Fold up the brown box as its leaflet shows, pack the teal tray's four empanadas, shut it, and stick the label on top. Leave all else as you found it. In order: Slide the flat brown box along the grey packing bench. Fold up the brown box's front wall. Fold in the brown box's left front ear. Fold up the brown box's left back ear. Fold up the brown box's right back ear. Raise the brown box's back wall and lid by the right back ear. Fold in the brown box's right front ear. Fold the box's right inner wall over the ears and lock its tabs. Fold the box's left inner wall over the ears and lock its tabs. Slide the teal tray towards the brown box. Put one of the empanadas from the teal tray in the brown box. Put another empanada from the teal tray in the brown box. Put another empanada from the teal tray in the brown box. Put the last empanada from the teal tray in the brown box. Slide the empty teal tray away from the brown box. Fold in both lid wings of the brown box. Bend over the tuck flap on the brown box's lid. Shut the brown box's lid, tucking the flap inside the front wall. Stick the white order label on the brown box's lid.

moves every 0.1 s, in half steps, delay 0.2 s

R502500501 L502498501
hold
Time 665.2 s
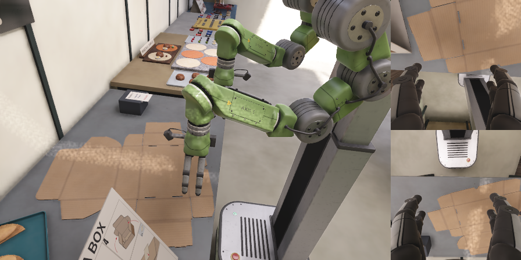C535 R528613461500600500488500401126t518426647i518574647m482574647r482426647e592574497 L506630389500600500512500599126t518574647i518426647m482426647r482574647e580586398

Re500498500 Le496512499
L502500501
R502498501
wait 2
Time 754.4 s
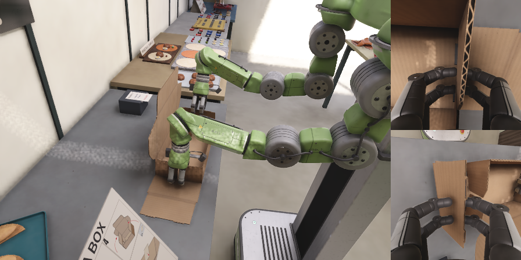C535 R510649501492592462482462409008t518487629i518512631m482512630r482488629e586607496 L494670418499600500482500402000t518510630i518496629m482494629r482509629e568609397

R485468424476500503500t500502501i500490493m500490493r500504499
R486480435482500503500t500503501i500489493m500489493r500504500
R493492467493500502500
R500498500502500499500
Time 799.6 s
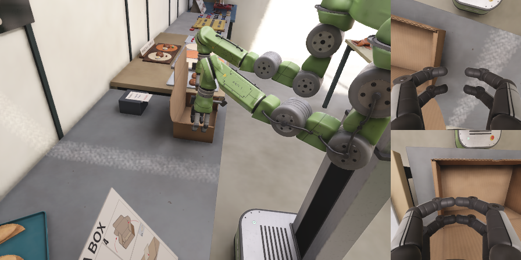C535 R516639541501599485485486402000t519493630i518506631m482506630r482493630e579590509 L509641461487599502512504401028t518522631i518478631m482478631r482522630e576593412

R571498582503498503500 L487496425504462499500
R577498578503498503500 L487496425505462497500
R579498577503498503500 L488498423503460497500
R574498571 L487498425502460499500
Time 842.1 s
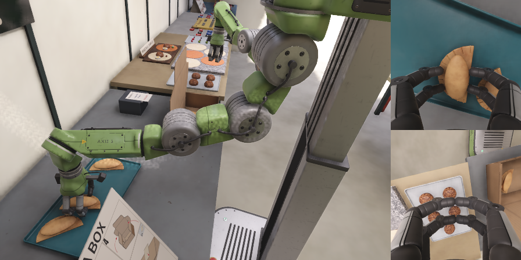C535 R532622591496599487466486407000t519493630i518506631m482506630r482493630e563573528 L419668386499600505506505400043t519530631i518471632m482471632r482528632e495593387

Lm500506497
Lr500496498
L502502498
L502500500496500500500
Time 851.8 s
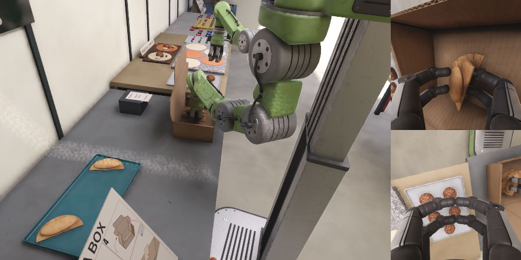C535 R532622591496599487466486407000t519493630i518506631m482506630r482493630e563573528 L512662525508587548487549414019t519518630i518484629m482480630r482519630e535601423

L499508486496500502500t500504501i500497501m500498501r500503501
L499510486494498502500t500509501i500491501m500494501r500507501
L499508486494500502500t500504500i500496500m500499500r500501500
L499508482490500501500t500506500i500491500m500494501r500506500
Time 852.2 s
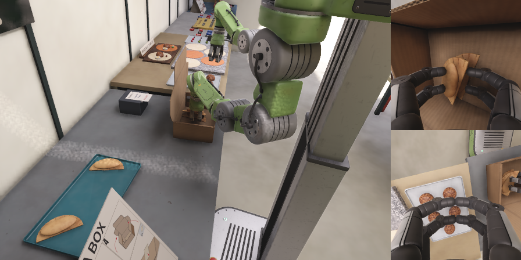C535 R532622591496599487466486407000t519493630i518506631m482506630r482493630e563573528 L511664523507589546487546412035t519526631i518475630m482473630r482526630e535601422

L497504476486500501500t500504502i500490503m500494504r500506503
L497502476484500501500t500505504i500491504m500493505r500507504
L499500478484500501500i500497504m500496506
Li500501502m500500504
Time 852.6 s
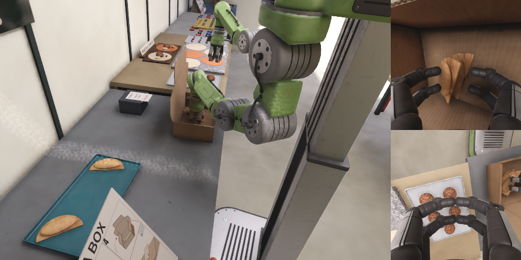C535 R532622591496599487466486407000t519493630i518506631m482506630r482493630e563573528 L511664520506592539486540409052t519533632i518465632m482463633r482532632e535600423

Li500504501m500504503
Lm500506501
Li500505499m500507500
L500498492t500502503i500501504m500504504r500504505
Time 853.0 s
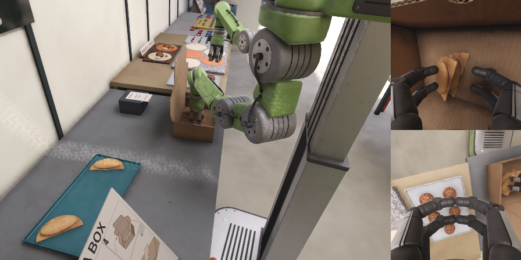C535 R532622591496599487466486407000t519493630i518506631m482506630r482493630e563573528 L511664518505594535486535408057t519535635i518462635m482458637r482535634e535599424

L503470488t500503505i500500506m500503506r500504506
L503436484i500499506m500503505
L502404472498500500500i500499503m500502502r500501502
L499396450494500502500i500499500m500501498
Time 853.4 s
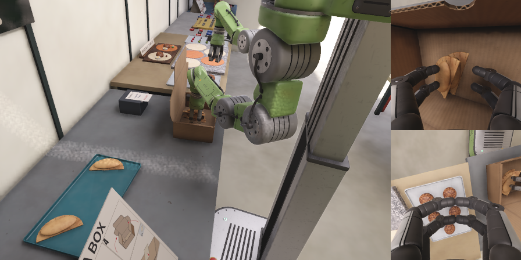C535 R532622591496599487466486407000t519493630i518506631m482506630r482493630e563573528 L511660517505594534486535407059t519537638i518462640m482460642r482539639e535598423

L493424415486500501500i500499499m500500497
L487458389480500503500t500501501m500499498
L483484373476500503500m500499499
L482492371476500503500e515504443
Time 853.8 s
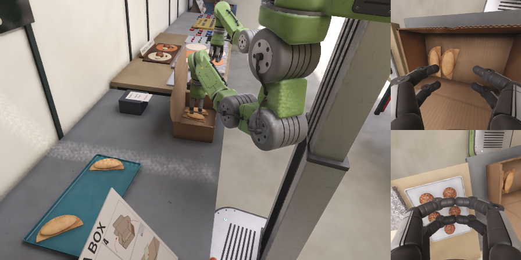C535 R533622591496599487466486407000t519493630i518506631m482506630r482493630e563573528 L510643504504596529486529405061t519538640i518461641m482462641r482539640e537593417

L484498369476500503500
L482498369476500503500
L480498371476500503500
L472502372478500503500
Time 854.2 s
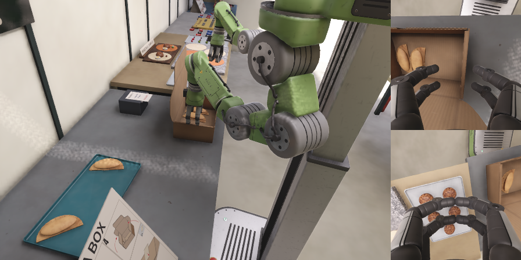C535 R532622591496599487466486407000t519493630i518506631m482506630r482493630e563573528 L506642478502599514486514402062t519539641i518461640m482461640r482539640e541593404

L455506377484500503500
L435510386490500501500
L416512403
L399514418496498500500
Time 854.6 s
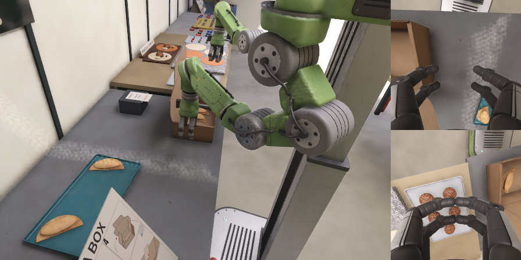C535 R533622591496599487466486407000t519493630i518506631m482506630r482493630e563573528 L500642456500600503485503401062t519539641i518461640m482461640r482539640e546591393

L383514443498492502500
L374512463498490502500
L369510474498488502500
L369512480500488502500
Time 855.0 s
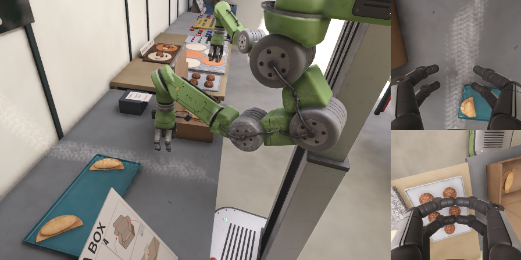C535 R532622591496599487466486407000t519493630i518506631m482506630r482493630e563573529 L477645439501600501489501401062t519539641i518461640m482461640r482539640e542593394

L369514480500486504500
L371516480500484504500
L377518481500482504500
L387518481500484504500
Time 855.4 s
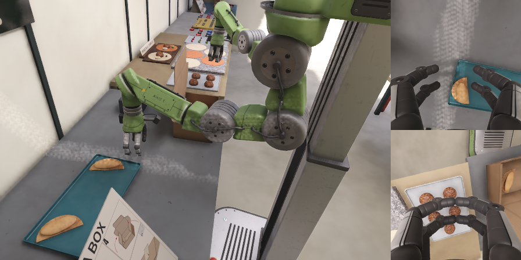C535 R532622591496599487466486407000t519493630i518506631m482506630r482493630e563573528 L451648435502600500497500400062t519539641i518461640m482461640r482539640e522593402

L409516485500488504500
L433510488502490504500
L464504492
hold
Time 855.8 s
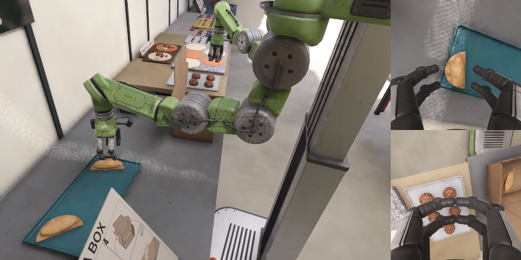C535 R532622591496599487466486407000t519493630i518506631m482506630r482493630e563573528 L430652432501600500507499400062t519539641i518461640m482461640r482539640e503589406

L500498496500500502500
hold
L500502498t500498497i500502497m500502497r500498497
L500516498t500497499i500504500m500504500r500496500
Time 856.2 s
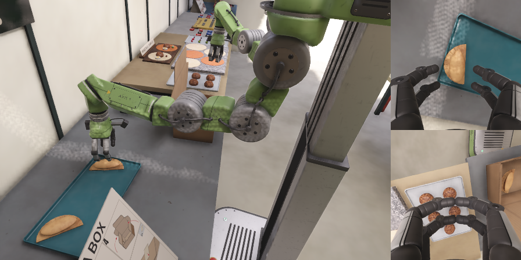C535 R533622591496599487466486407000t519493630i518506631m482506630r482493630e563573528 L427652431500600500509500400062t519539641i518461640m482461640r482539640e500589406

L502526498500498500500t500496499i500505499m500505499r500495499
Rm500499499 L502532496t500498496i500503495m500502495r500497495
L504534496t500498499i500501499m500501499r500499499
L504538496i500503499m500503499r500497499
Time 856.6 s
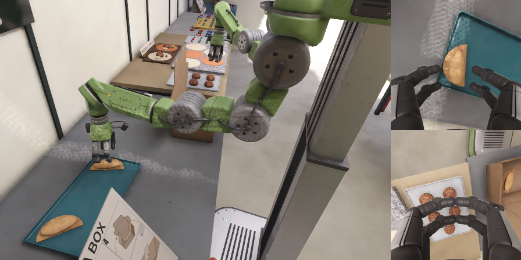C535 R532622591496599487466486407000t519493630i518506631m482506630r482493630e563573528 L427656431500600500510500401055t519535639i518465639m482465639r482535639e500590406

Rm500498499 L504540496500498500500t500500498i500502495m500502495r500498495
L500540496t500498494
L500534498t500497493i500501494
L500520498t500499499i500500501m500500501r500500501
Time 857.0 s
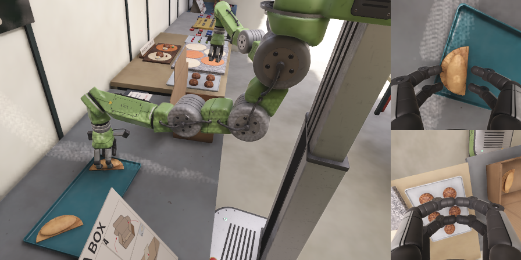C535 R532622591496599487466486407000t519493630i518506631m482506630r482493630e563573528 L427664431501600500511500401050t519534636i518468635m482469634r482531634e500592406

L502506498t500498500i500502500m500503500r500498500
Lt500500499i500499500m500499500r500501500
Lt500499500i500504498m500503497r500497497
Lt500499500i500505498m500504497r500496497
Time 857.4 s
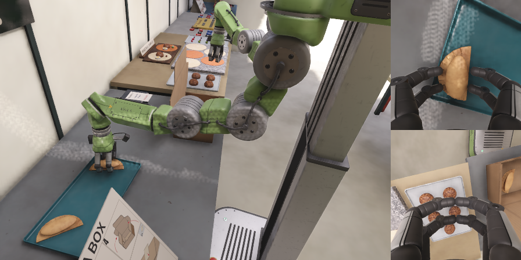C535 R532622591496599487466486407000t519493630i518506631m482506630r482493630e563573528 L427667431500600500511500401047t519532633i518470631m482469633r482531633e499593406

hold
Lt500498498i500504499m500504499r500496499
Li500503500
Li500501501m500501501r500499501
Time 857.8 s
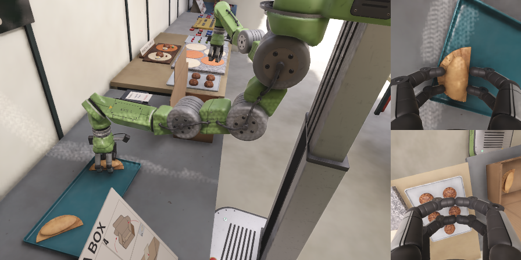C535 R532622591496599487466486407000t519493630i518506631m482506630r482493630e563573528 L427668431500600500511500401040t519531632i518474629m482473629r482527629e499594406

Lt500495499i500503501m500504501r500496501
Rm500497499 Lt500494500i500504501
Lm500499501r500496501
Lt500496500i500499500r500501500
Lt500500499i500502499m500502499r500498499
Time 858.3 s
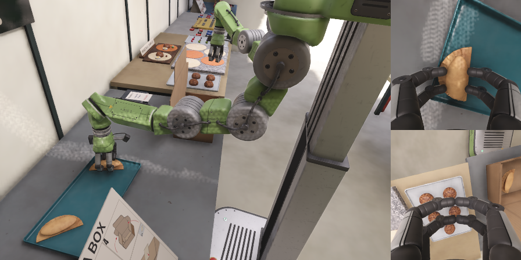C535 R532622591496599487466486407000t519493630i518506631m482506630r482493630e563573528 L427668431500600500511500401032t519525630i518478630m482476630r482525631e499594406

Lt500499499i500505498m500505498r500495498
Lm500506498
Rm500498499 Lt500498500
Lm500503500
Li500502500
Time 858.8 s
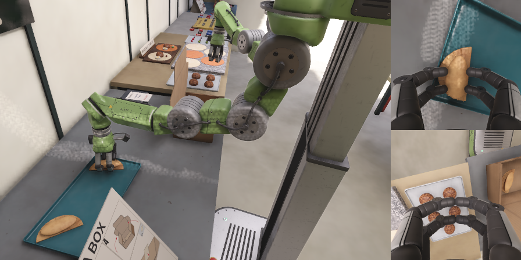C535 R532622591496599487466486407000t519493630i518506631m482506630r482493630e563573528 L427667431500600500511500401029t519524630i518480629m482478629r482524631e499594406

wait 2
L501502488500512500500
L501504478500522500500
L500504472500528500500i500502500
L500504472500526500500r500497499
L499500482500518500500i500501500m500501500r500499500
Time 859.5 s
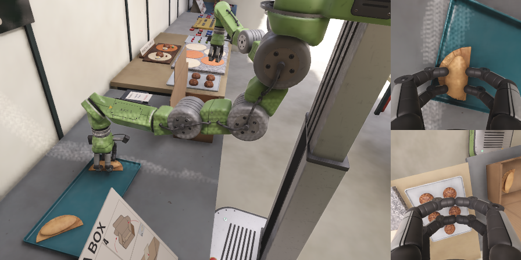C535 R532622591496599487466486407000t519493630i518506631m482506630r482493630e563573528 L427667429500600500504500400027t519523630i518480629m482479629r482523630e499594405

L502498492t500501500i500499500m500499500r500501500
L502496498t500502500m500498500r500502500
L502492498t500503500i500497500m500497500r500503500
L500490498t500505500i500493500m500495500r500505500
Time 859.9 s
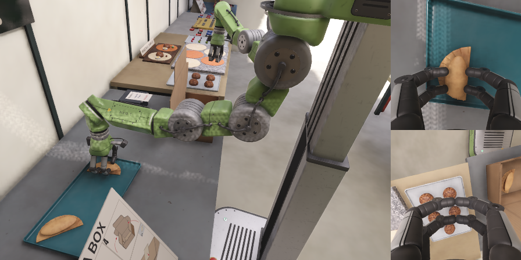C535 R532622591496599487466486407000t519493630i518506631m482506630r482493630e563573528 L426667426500600500491500400027t519523630i518480629m482479629r482523630e500595404

L502492498t500509503i500488503m500490503r500510503
L502494500t500511508i500484510m500485510r500514510
L502494500t500509509i500487510r500511509
L500494498
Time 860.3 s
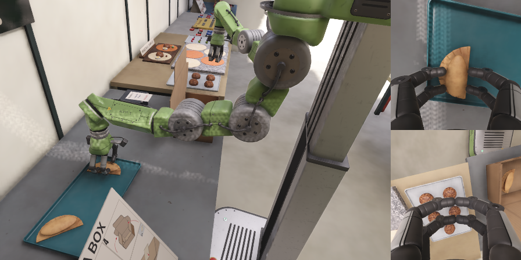C535 R532622591496599487466486407000t519493630i518506631m482506630r482493630e563573528 L426666426500600500491500400035t519527630i518476630m482475630r482527631e500594404

hold
Lt500502501m500500501
hold
L502500498t500500499
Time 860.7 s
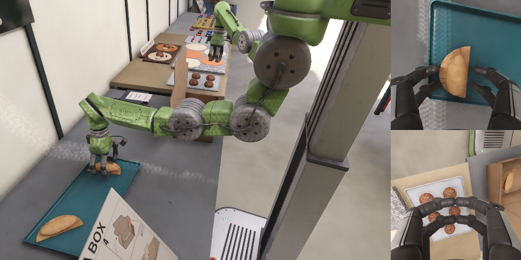C535 R532622591496599487466486407000t519493630i518506631m482506630r482493630e563573528 L426665426500600500491500400061t519538640i518461640m482461639r482539640e500594404

L502512500t500499499
L502524500t500498498i500503496m500503496r500497496
L500524500i500503500m500503500r500497500
L500518498t500496499i500506500m500506500r500494500
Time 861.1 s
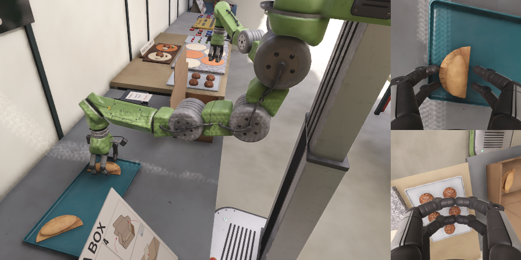C535 R532622591496599487466486407000t519493630i518506631m482506630r482493630e563573528 L427665426500600500491500400061t519538639i518461640m482461640r482539640e500594404

L502520498t500495499i500506500m500506500r500493500
L504524496
L504526494
Lt500499499i500504499m500503499r500497499
